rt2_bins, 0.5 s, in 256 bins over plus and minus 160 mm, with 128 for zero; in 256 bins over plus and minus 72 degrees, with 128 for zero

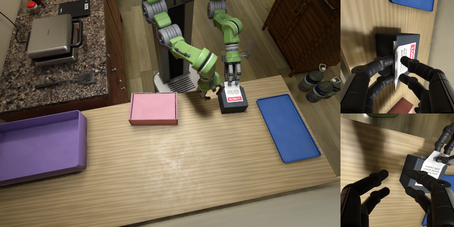R 581 -122 137, 2 27 -96, 5 96 27, 30, tips 18 -23 146, 18 23 147, -18 23 147, -18 -23 146. L 555 22 96, 71 -27 -64, 60 -23 76, 8, tips 18 13 146, 18 -12 146, -18 -11 147, -18 11 147. Base. Camera 940 -468 897, -41 15 -90, 42 90 -4

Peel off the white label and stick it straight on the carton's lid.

0 128 128 128 128 128 128 195 128 128 128 128 128 128 128 128 128 128 128 128 128 128 130 128 128 128 255 128 123 128 128 132 128 128 131 128 128 127 128 128 128 128
